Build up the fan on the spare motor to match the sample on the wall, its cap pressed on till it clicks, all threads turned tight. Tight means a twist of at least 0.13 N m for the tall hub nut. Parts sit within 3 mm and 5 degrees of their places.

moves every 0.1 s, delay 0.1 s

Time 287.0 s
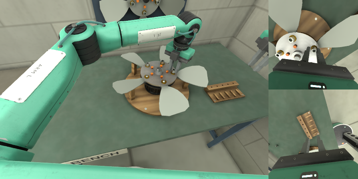C550 R621583351500600500497500400026e653543263 L546601367500600501572501431024e457548336 E503550

L500499498500463500500
L499499499500446500500
L498498499500440500500
L498498499500440499500
L499499499500440499500
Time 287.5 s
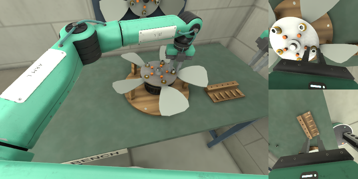C550 R621583351500600500497500400026e653543263 L546601367499600500599500512024e457547336 E503550

L499499499500440500500
L499499498500440500500
L499499498501440500500
L498499499501439500500
L499499499500439500500e503495498
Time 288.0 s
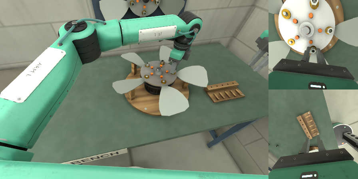C550 R621583351500600500497500400026e653543264 L546601367499600501536500593024e458546336 E503550

L499499499500439499500
L499498499500440499500
L499498499500439500500
L499499499500439500500
L499499499501439500500
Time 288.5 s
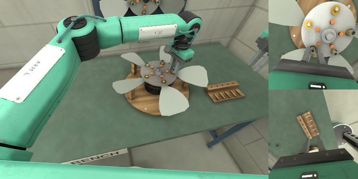C550 R621583351500600500497500400026e653543264 L547601367500600500434500575024e458543336 E503550

L498499499501439500500
L499499499500440500500
L499499499500440499500
L499499499500440500500
L498498498500439500500
